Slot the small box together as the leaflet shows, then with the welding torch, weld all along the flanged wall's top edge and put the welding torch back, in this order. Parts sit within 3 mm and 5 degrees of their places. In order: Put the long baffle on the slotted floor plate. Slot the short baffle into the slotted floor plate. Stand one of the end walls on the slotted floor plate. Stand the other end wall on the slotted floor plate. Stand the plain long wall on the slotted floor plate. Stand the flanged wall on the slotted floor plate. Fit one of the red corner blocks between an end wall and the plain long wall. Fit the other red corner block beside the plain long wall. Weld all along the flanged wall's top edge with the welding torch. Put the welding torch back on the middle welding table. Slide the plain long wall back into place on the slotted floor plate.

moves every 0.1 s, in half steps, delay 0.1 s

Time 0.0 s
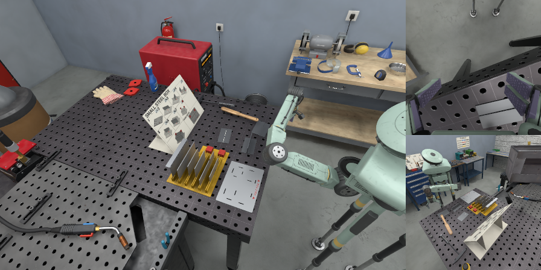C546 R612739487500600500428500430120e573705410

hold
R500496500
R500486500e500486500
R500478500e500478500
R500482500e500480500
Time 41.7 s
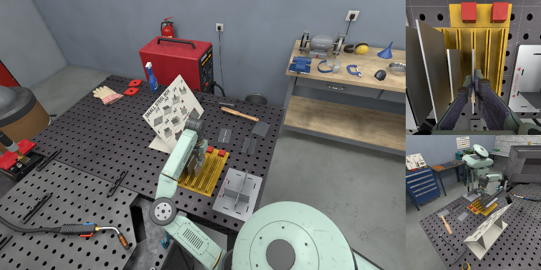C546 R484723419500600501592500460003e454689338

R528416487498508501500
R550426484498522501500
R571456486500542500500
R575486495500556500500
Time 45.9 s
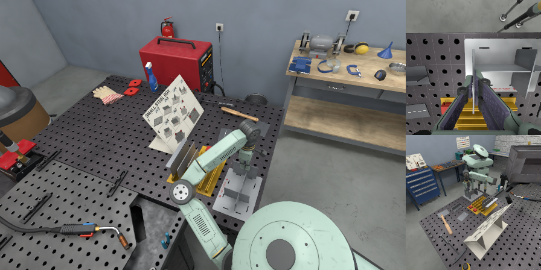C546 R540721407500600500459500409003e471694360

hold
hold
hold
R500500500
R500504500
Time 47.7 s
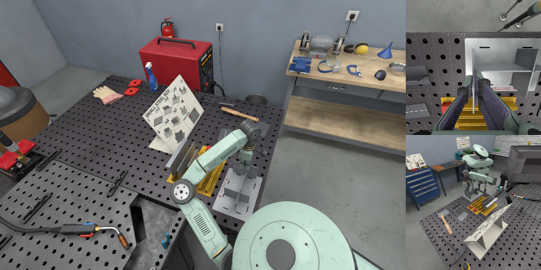C546 R540721407500600500459500409003e471694360

R499492496
hold
hold
hold
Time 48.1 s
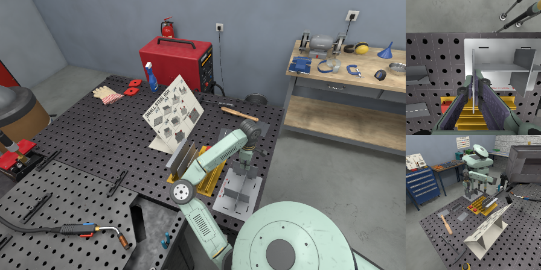C546 R540721407500600500459500409003e471694360

R500502500
R500508500
R500510500
R500510500
R500510500
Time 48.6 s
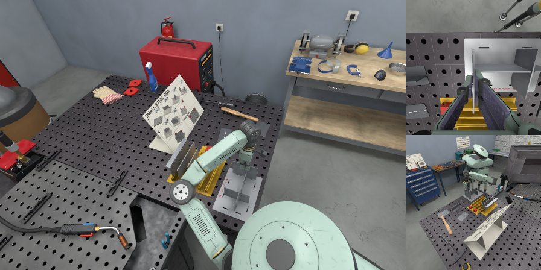C546 R540722407500600500459500409003e471694360

R500508500
R499504498
hold
hold
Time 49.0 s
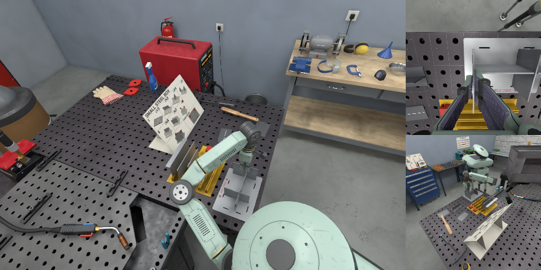C546 R540724407500600500459500409003e470695360

R500498500
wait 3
R500500500500500500510
R500500500500500500508
hold
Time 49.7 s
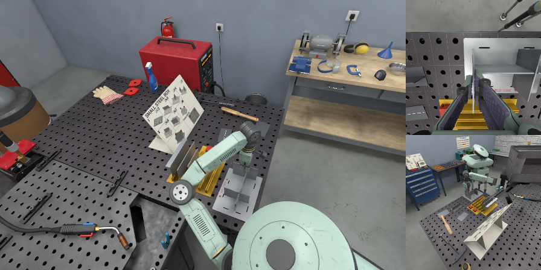C546 R540724407500600500460500409007e470695360

hold
R500490500
R499464498
R488444501500494500500
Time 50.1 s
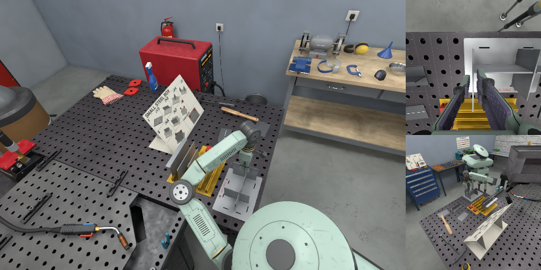C546 R540722407500600500460500409014e470695360

R463446510500474500500
R431462517498452501500
R404482524500434500500
R388494529500420500500
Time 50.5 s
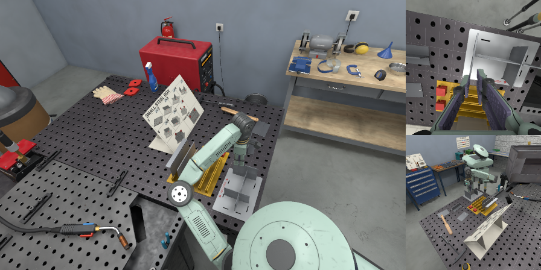C546 R530712409500600499483499401014e470689356

R382498528501416502500
R385498528501418502500
R388500529500420500500
R383500529500418500500
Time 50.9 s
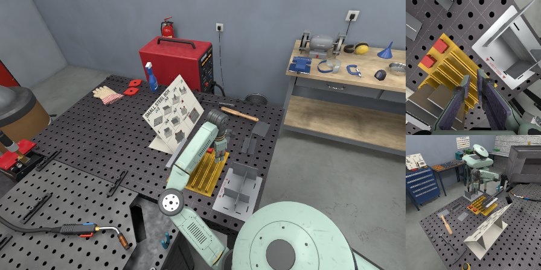C546 R505712415500600499543499410014e462687346

R383500529500418503500
R395500526500426503500
R418500519501442502500
R442500515501458502500
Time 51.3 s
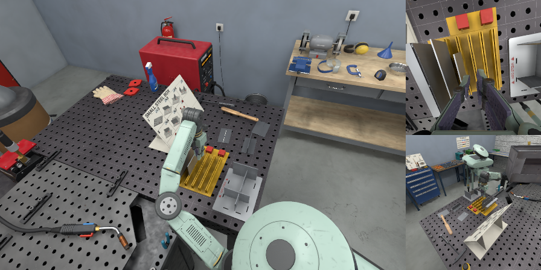C546 R481712421501600499586499448014e459686342

R473500507501480502500
R494500502
hold
hold
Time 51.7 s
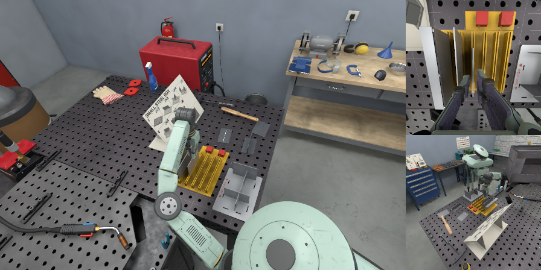C546 R476712422500600499592499460014e458685341

R501524502
R501546502
R500554503
R498546501500500500486
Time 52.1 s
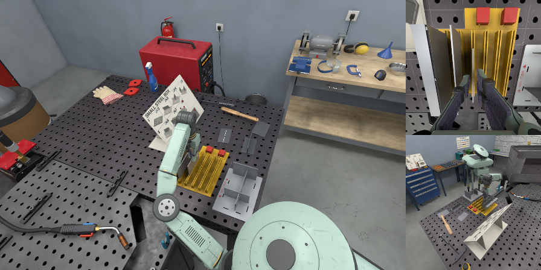C546 R476718422500600499592500460014e457687340

R500528500
hold
hold
hold
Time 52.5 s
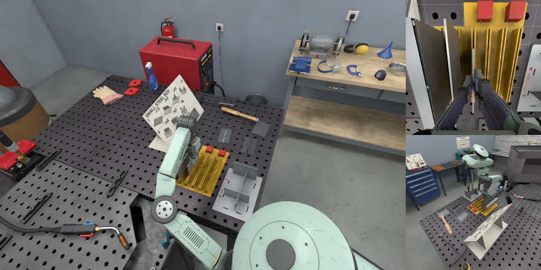C546 R476723423500600499592500460003e454690340

hold
R500494500
R500468500
R504438499500502500500
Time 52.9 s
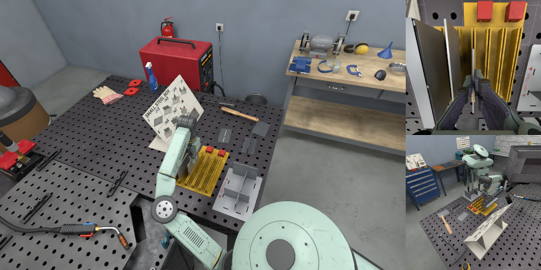C546 R475722423500600499592500460003e454690340

R523418488500506500500
R543420474500514500500
R552446446500534500500
R552482418500552500500
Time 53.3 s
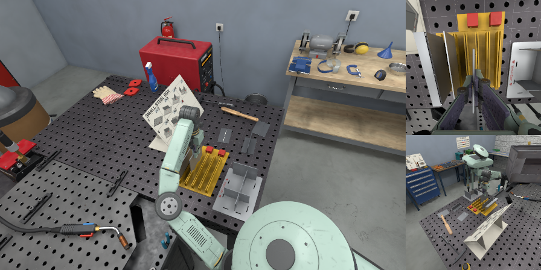C546 R482706419500600500588500453003e459683340

R542498401500562500500
R529500400497562500500
R525502401496564498500
R525502401497564500500
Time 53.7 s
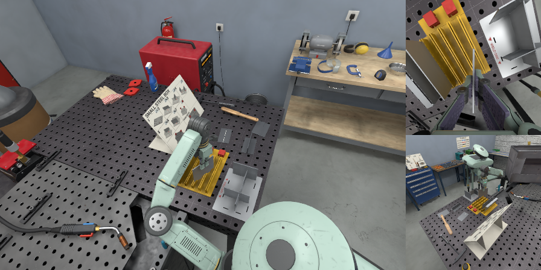C546 R490706398499600500559501419003e452684329

R527502400499566498500e469518451
R528500399497566500500e474510447
R529502400497564500500e479508451
R535506404497564500500e483510458
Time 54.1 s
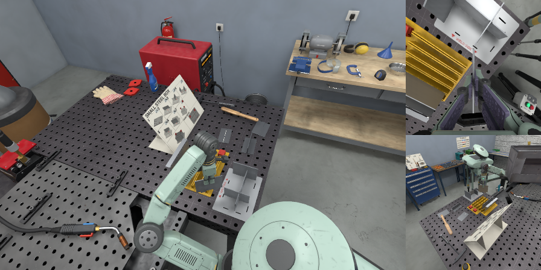C546 R496706377499600501514501401003e445688318

R554514414497562500500e490512485
R578522430497558500500e500510517
R587528457497546500500e510502542
R582532481497534500500e516496550
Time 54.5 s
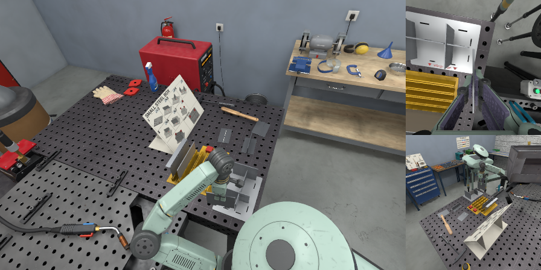C546 R510710360498600501471500404003e443690314

R557532504499520498500e515498541
R530532518e507504527
R512530516
R505524507499500498500
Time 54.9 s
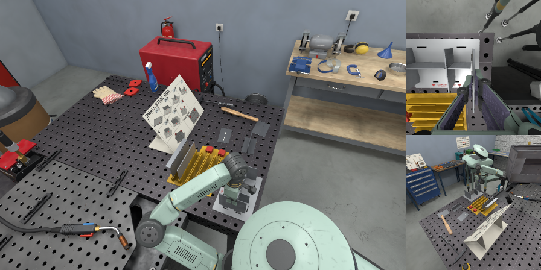C546 R520717362499600500459499409003e446689323

R501512502
R500504500
hold
hold
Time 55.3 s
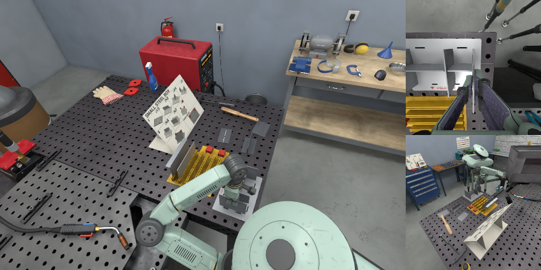C546 R520720362499600500459499409003e446691324

hold
R500502500
R500506497
R500508497
R500508500
R500508500
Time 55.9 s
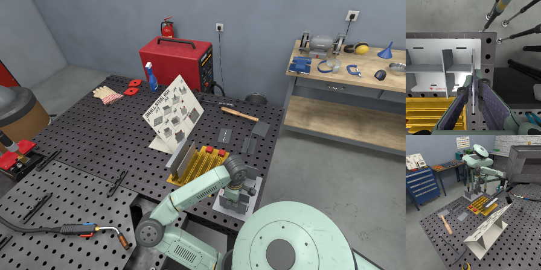C546 R520721361499600500459499409003e445691324

R500512500
R500516500
R500498500
hold
hold
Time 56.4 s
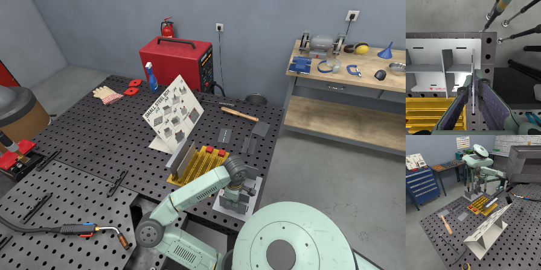C546 R520721361499600500459499409003e445691324

hold
hold
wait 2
R500496500502500499500
R500492500
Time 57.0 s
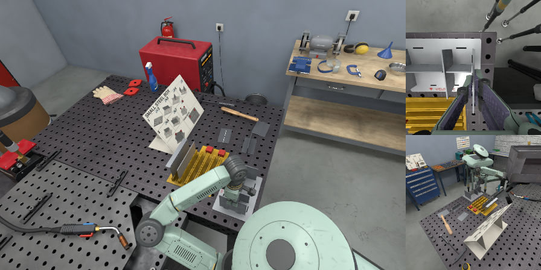C546 R520721362499600500459499409003e445691324

hold
R500496500
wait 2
R500500500
R500506500
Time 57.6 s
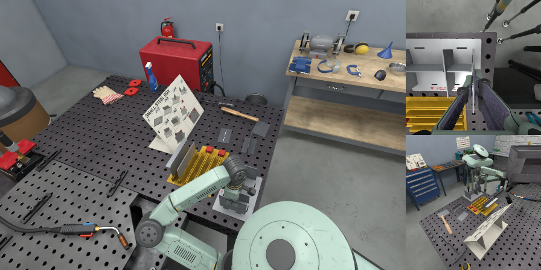C546 R520721362500600500459500409003e445691323

R500510500
R500510500
R500510500
R499510498
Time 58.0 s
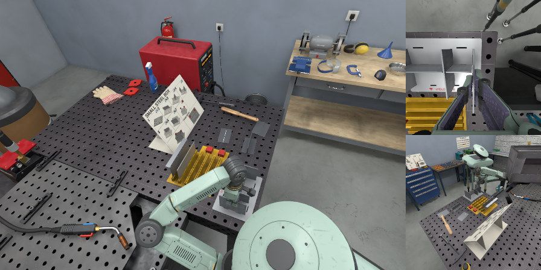C546 R520722362500600500459500409003e445692323

R499506498
hold
hold
R500502500500500500510
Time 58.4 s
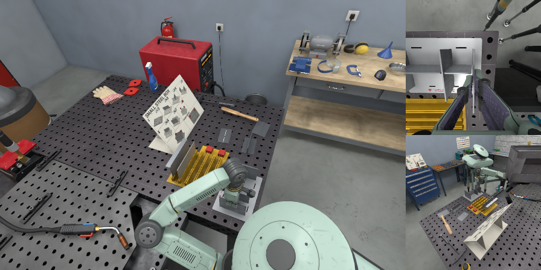C546 R520724362500600501459501409003e444693323

R500502500500500500508
hold
hold
R500484500
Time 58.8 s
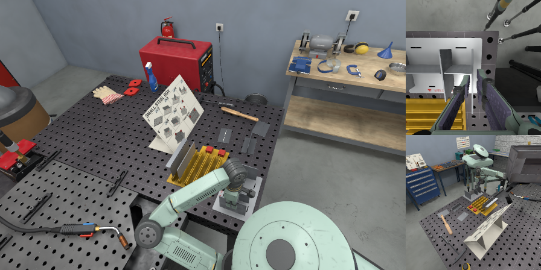C546 R520724362500600501460501409014e444693323

R500454500
R489440513500490500500
R471450538500472500500
R448466564500454500500
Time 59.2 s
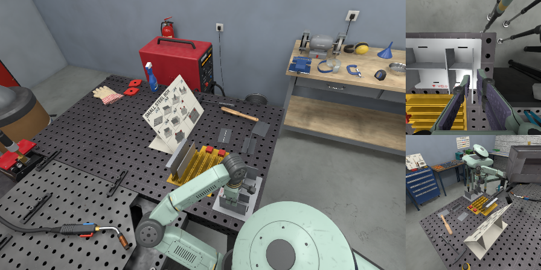C546 R520716362500600501462501408014e446690323

R430484584500442500500
R423496595500436500500
R419500600501430502500
R421500599501430502500
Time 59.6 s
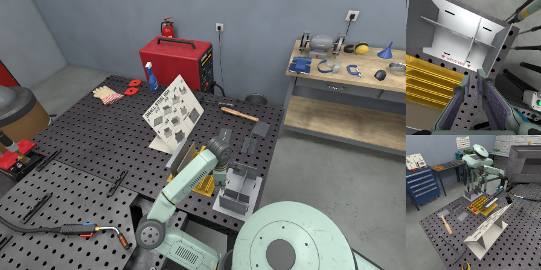C546 R506712379501600500501500400014e447686320

R419500600501430502500
R419500597503432500500e516498536
R419502600504432502500e516510550
R421504599502432503500e524506557
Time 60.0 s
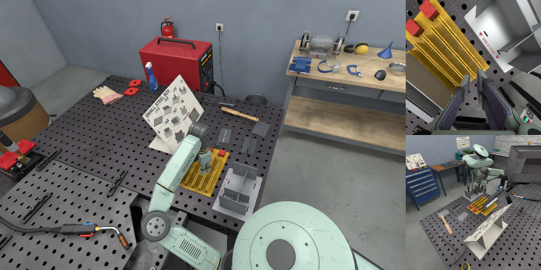C546 R488711400501600499551499414014e451683325

R421502599501430502500
R430500587502438503500
R445502571502452503500
R465502547502468503500
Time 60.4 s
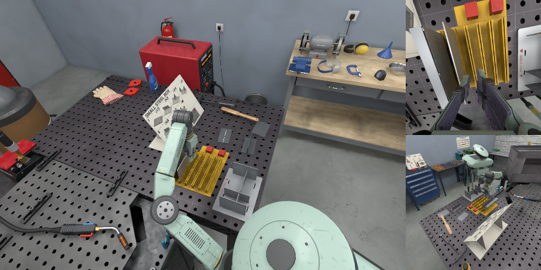C546 R472712420501600499585499448014e457684338

R484500522
hold
hold
hold
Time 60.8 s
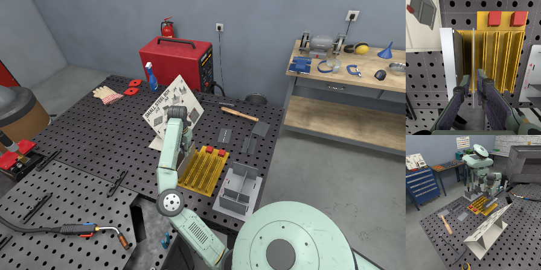C546 R467712426500600499592500460014e461685343

R501524502
R500546500
R498556501500498500500
R498546501502498499486
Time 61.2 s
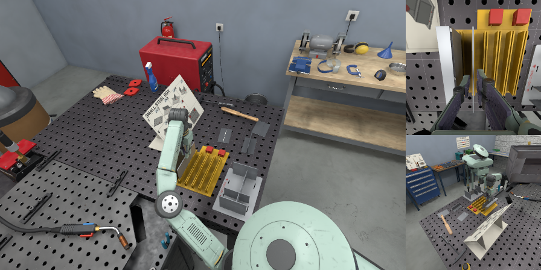C546 R467717426499600500592500460014e458687342

R500528500
hold
hold
hold
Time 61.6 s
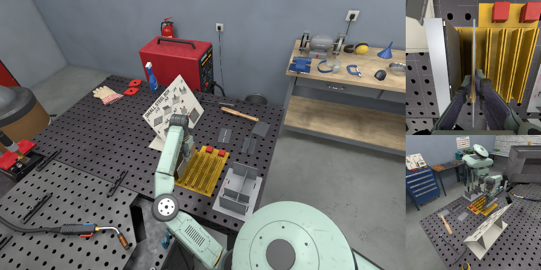C546 R467723426500600500592500461004e455689341

hold
hold
hold
R500494500
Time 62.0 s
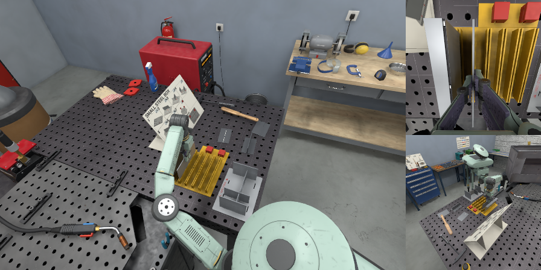C546 R467723426500600500592500461003e455689341

R500466500
R505434497500502500500
R528416487501506502500
R553420474501514502500
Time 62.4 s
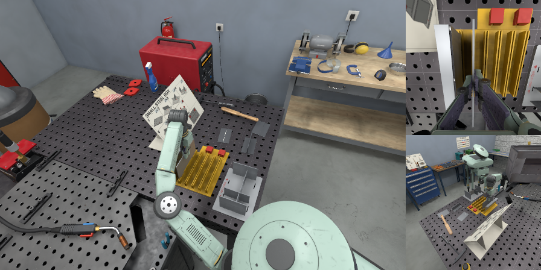C546 R468714426500600500592500460003e458687342

R573444458501532502500
R581470445503550500500
R570484440503560500500
R557484442502564499500
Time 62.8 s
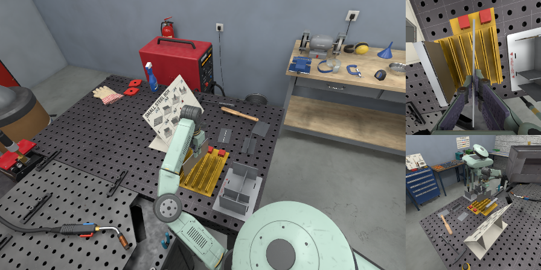C546 R483704416499600502577503436003e460680337

R546486445503566498500
R543488447503564498500
R544488449503564500500
R549488452503566500500
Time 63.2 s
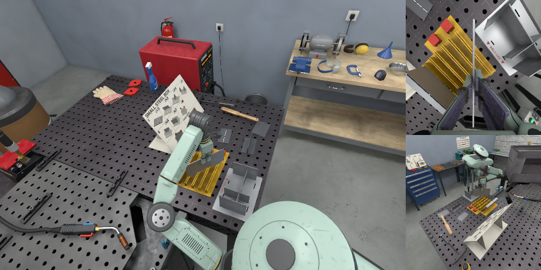C546 R494702405501600506538505408003e455682331

R555490456503568500500
R560492460501566502500
R568496464501566504500
R572498466501566504500
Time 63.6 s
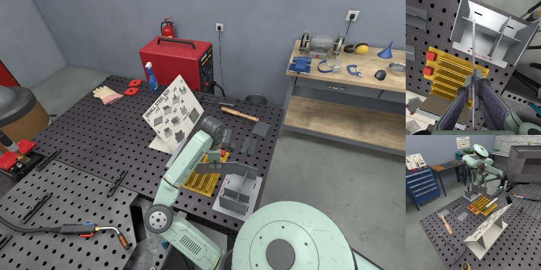C546 R506700396502600507489507401003e453685332

R573498468502566503500
R569496470501566502500
R571496469500566503500e524504537
R573498468501566504500e527498535
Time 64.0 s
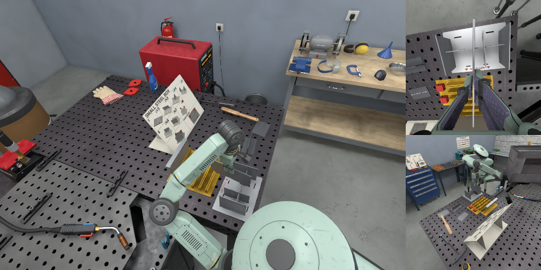C546 R521700389503600507442507419003e456687340

R571498469502564503500e530496535
R573498468501564504500e535498539
R580502465498564504500e547496545
R588504462496564505500e555496549
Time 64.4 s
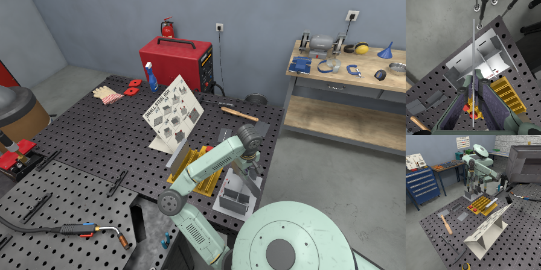C546 R537701382502600506410505456003e463686348

R585512461493562505500e561498550
R575520464493562505500e557506548
R544526479495564503500e533518536
R508530497497562500500e502528520
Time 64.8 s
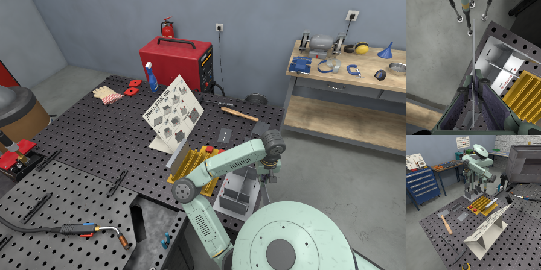C546 R555704374500600501400500502003e476686359

R474540511497556500500e473540507
R455546520500544500500e457542494
R452540519500524500500e453526479
R462530515e459504470
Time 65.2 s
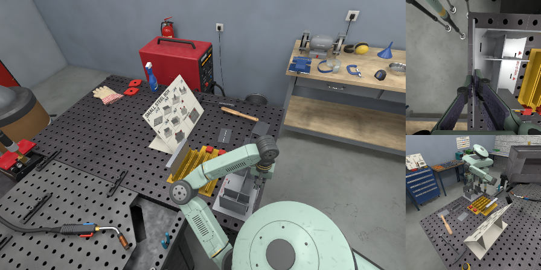C546 R549714377501600500408501539003e472694361

R481524508e473492473
R492522503e484490482
R498512501e493494490
Re498496497
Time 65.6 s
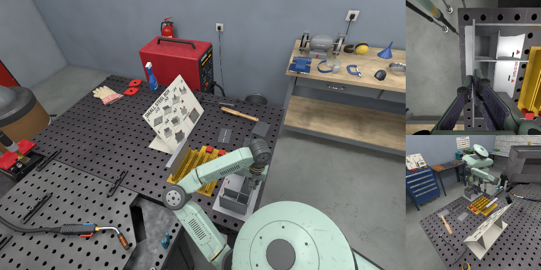C546 R545720378500600500408500540003e465695356

hold
hold
hold
R500500500501500502500
R498504501
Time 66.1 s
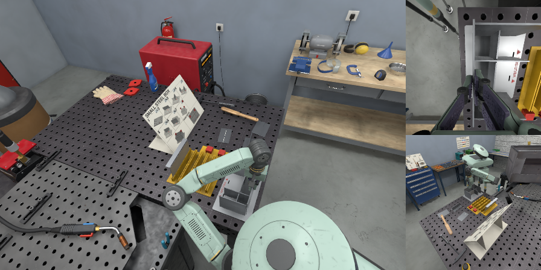C546 R545720378501600500408501540003e465694355

R498508501501500502500
R500508500
R499508498
R500508500
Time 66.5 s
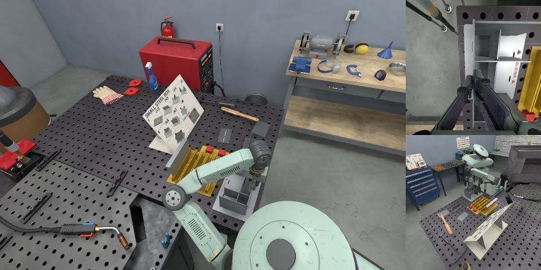C546 R545722378499600500408499540003e465695355

R498508501
R498506501
hold
hold
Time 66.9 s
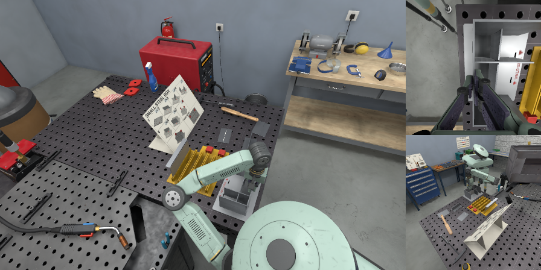C546 R545724378500600500408499540003e464696356

R500504500501500502510
R500504500501500502508
R500502500500500500500
hold
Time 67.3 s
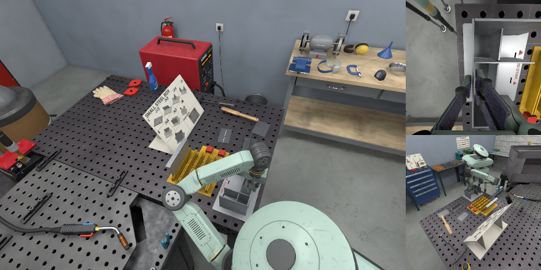C546 R545724378499600501408499540012e464696356

R500494500
R500470500
R497444502500496500530
R479442512500478500500
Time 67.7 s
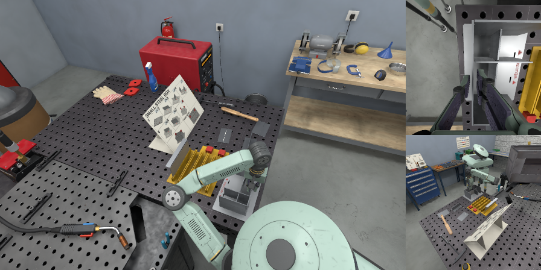C546 R545722378499600501408499540014e465695355

R459458525500458500500
R436478538500438500500
R423492548500424500500e466480446
R419498548500418500500
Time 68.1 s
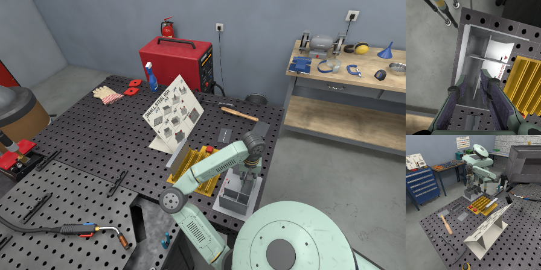C546 R536712383499600500401499512033e462689349

R419498548502416499500
R417498549503416500500
R419498548501418502500
R419498548500418500500
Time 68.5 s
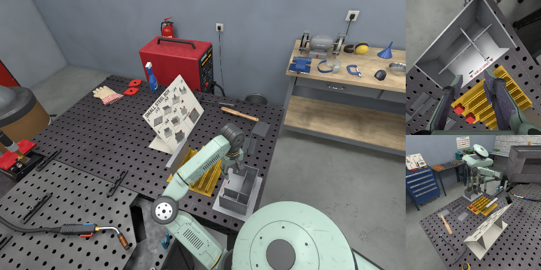C546 R519712394500600500412500452044e456686339

R421498547502420499500
R419498548503420500500e495498489
R420498550501418502500e497504500
R422500549500418500500e502498503
